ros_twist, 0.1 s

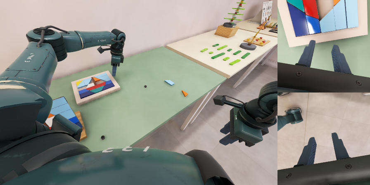R 381 -160 80, 0 0 -100, 100 -4 0, 35. L 515 443 73, -20 17 -96, 79 62 -5, 37. Base. Head 29 46. Camera 100 39 462, 61 33 -72, 48 -88 0

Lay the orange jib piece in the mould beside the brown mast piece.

right_twist: {linear: {x: 0.000, y: 0.000, z: 0.000}, angular: {x: 0.00, y: 0.00, z: 0.00}}
right_gripper: {position: 0.035}
left_twist: {linear: {x: 0.062, y: -0.271, z: 0.006}, angular: {x: 0.01, y: 0.00, z: -0.96}}
left_gripper: {position: 0.037}
cmd_vel: {linear: {x: 0.000, y: 0.000}, angular: {z: 0.00}}
head: {pan: 0.00, tilt: 0.00}
